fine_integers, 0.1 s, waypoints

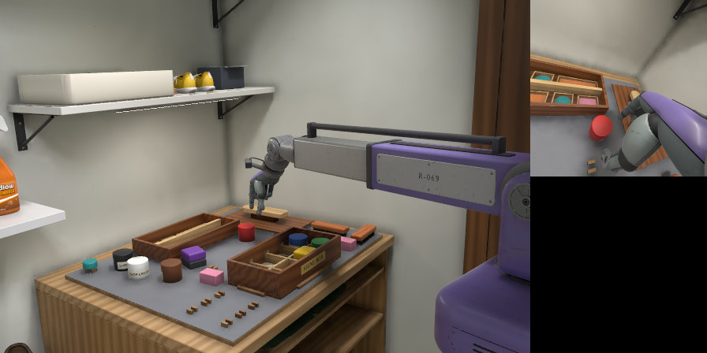R 888 -85 118, 6 16 -98, 92 -39 0, 34, tips 15 11 122, 15 84 123, 7 36 87, -8 31 79, -18 32 70. Base. Camera -205 810 535, 74 -63 -22, -66 -75 -3
88795,-8455,11843,-25267,-16761,-2195,3354,1501,1136,12176,1527,8358,12257,670,3622,8701,-844,3137,7852,-1812,3205,7031,0,0,0

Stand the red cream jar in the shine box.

91131,-8275,11411,-25010,-16917,-2521,3440,1453,1123,12231,1521,8342,12258,670,3629,8716,-843,3128,7818,-1783,3216,7067,-58,-68,4
